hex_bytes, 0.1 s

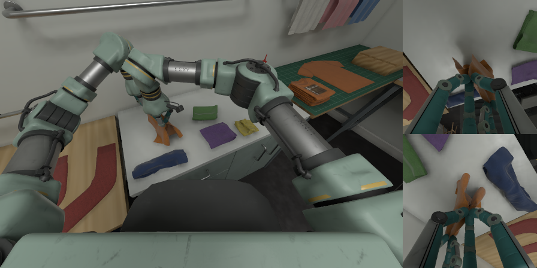R -157 405 381, -2 99 14, -75 8 -66, 0, tips 0 -12 147, 5 4 147, -5 3 148. L -228 404 463, 15 99 -4, 75 -9 66, 0, tips 0 11 148, 5 -4 147, -5 -5 148. Base. Head 0 52. Camera 972, 0 79 62, 100 0 0

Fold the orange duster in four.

8328218137E77FB830E618008008008008008008008008007D97FA824823804829E24800800800800800800800800800800800800800800
